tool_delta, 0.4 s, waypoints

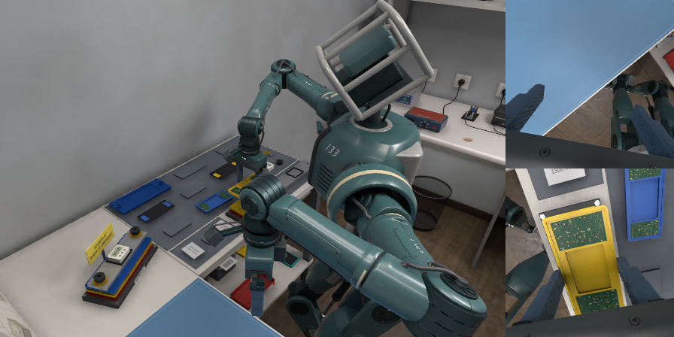R -2 742 1078, -1 100 0, -77 -1 63, 67. L 22 589 515, 0 100 0, 8 0 100, 110. Base. Camera 849, 1 54 84, 100 -2 0

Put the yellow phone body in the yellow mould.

R466483548500499500494 L500500500
